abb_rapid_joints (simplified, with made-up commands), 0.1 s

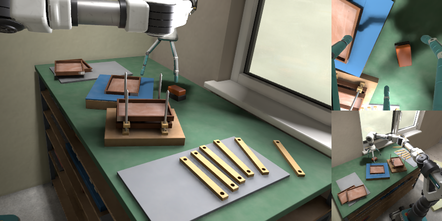R joints 66 88 -59 67 -93 100 -101, 388 -681 900, -15 3 -99, -18 -98 0, 175, tips 0 -94 200, 81 47 200, -82 47 200. Torso joints 299. Base. Camera -730 -481 1290, 88 -17 -44, -15 -98 8
MoveAbsJ [66.2,88.4,-59.2,67.4,-93.5,100.4,-101.1], v10, fine, tool0;
g_MoveTo 174.9;
Set_thumb [0.0,-94.5,199.5];
Set_index [81.3,47.0,199.7];
Set_middle [-81.9,47.0,199.9];
Set_torso [298.8];
Set_base [0.0,0.0,0.0];

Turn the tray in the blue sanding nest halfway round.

MoveAbsJ [65.2,89.9,-59.2,72.0,-90.4,99.0,-85.4], v200, fine, tool0;
g_MoveTo 174.8;
Set_thumb [0.0,-94.5,199.6];
Set_index [81.2,46.8,199.8];
Set_middle [-81.8,46.9,199.9];
Set_base [-0.1,0.1,0.0];
